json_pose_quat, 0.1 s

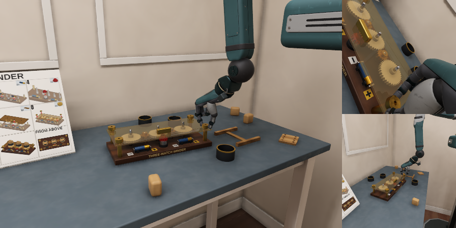R 479 89 84, 7 -9 -99, 95 32 4, 9, tips 14 30 124, 15 63 125, 7 44 63. Base. Camera -186 591 385, 84 -45 -31, -48 -88 1
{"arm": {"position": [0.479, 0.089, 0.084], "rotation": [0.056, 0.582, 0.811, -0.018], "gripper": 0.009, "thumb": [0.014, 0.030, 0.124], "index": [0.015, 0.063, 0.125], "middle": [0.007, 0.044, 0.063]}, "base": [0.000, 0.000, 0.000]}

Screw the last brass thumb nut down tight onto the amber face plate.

{"arm": {"position": [0.479, 0.089, 0.085], "rotation": [0.056, 0.581, 0.812, -0.019], "gripper": 0.000, "thumb": [0.017, 0.045, 0.120], "index": [0.018, 0.047, 0.120]}}
